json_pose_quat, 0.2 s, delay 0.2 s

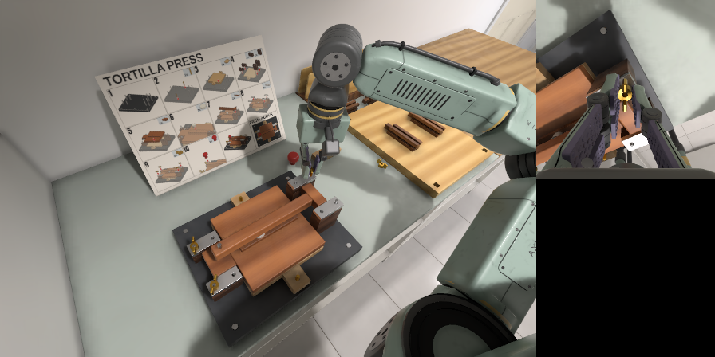R 601 13 1019, 0 0 -100, -20 -98 0, 13. Base. Camera 261 218 1444, 60 -19 -78, -26 -96 3
{"arm": {"position": [0.601, 0.013, 1.019], "rotation": [0.001, -0.995, 0.101, 0.000], "gripper": 0.013}, "base": [0.000, 0.000, 0.000]}

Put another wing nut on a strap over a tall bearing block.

{"arm": {"position": [0.601, 0.013, 1.012], "rotation": [0.001, -0.993, 0.119, 0.000], "gripper": 0.000}}
